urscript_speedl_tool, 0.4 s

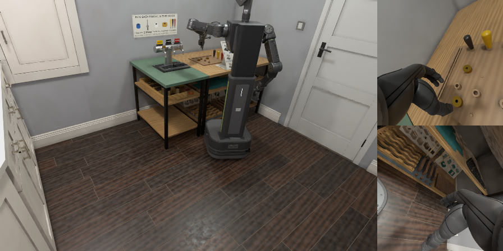R 759 973 2094, 19 98 -5, -23 10 97, 81, tips 13 -10 103, 18 89 104, 3 90 105, -11 90 102, -24 88 86. L 182 595 2519, 1 100 -1, 5 -1 -100, 47, tips 12 -9 105, 20 -69 106, 5 -69 105, -8 -34 56, -18 -33 50. Base. Camera 1515, 3 55 84, 100 -5 0

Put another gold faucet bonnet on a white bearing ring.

speedl(in_tool([0.000, 0.000, 0.000, 0.00, 0.00, 0.00]), a=5) # right
rq_move(0) # right
set_thumb([0.000, 0.000, 0.000]) # right
set_index([0.000, 0.000, 0.000]) # right
set_middle([0.000, 0.000, 0.000]) # right
set_ring([0.000, 0.000, 0.000]) # right
set_little([0.000, 0.000, 0.000]) # right
speedl(in_tool([-0.037, -0.037, 0.144, -0.01, -0.01, -0.63]), a=5) # left
rq_move(106) # left
set_thumb([0.000, 0.000, 0.000]) # left
set_index([0.000, 0.000, 0.000]) # left
set_middle([0.000, 0.000, 0.000]) # left
set_ring([0.000, 0.000, 0.000]) # left
set_little([0.000, 0.000, 0.000]) # left
set_base([0.000, 0.000, 0.000])
